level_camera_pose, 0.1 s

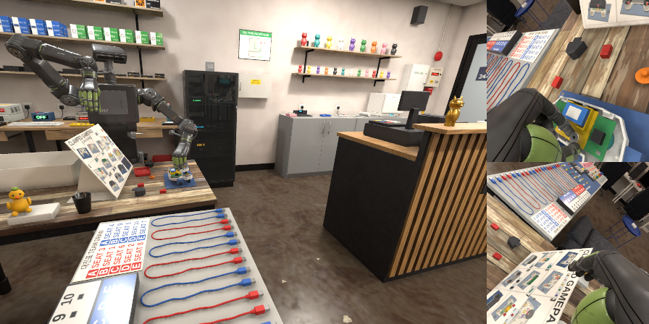R -710 138 1131, 0 100 0, 41 0 -91, 96, tips 15 -12 123, 21 106 124, 4 106 125, -13 107 122, -28 104 102. L -327 439 1148, 1 100 1, 26 -2 96, 0, tips 15 -36 124, 16 -59 124, 6 -44 72, -10 -40 64, -21 -39 58. Base. Camera 1244, 1 32 95, 100 -4 0
R323534533500600500541500409096t500500500i500500500m500500500r500500500l500500500 L418610537501600501526498596000t500500500i500500500m500500500r500500500l500500500 B500500500

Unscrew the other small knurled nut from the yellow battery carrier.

L418610537500600501487499599003t501502500i500499501m500500502r500500502l500500502
